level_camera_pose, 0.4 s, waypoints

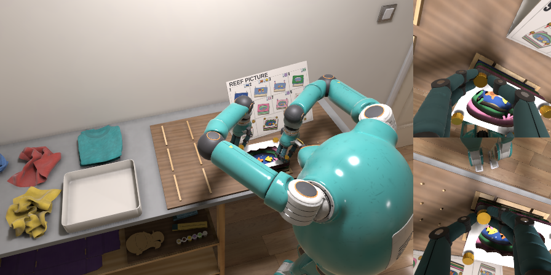R 300 1073 952, 1 100 -1, -82 0 -58, 16, tips 0 -16 145, 12 16 146, -12 17 146. L 114 1074 1021, 0 100 0, 77 0 64, 15, tips 0 16 145, 12 -15 146, -12 -18 146. Base. Camera 1174, -3 71 71, 100 4 0
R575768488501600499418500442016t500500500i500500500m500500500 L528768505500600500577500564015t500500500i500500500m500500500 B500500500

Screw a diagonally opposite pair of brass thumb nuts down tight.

R575768487502600498405502533001t500511495i500492497m500490496 L529768505500600500597500475000t500489496i500510497m500511496
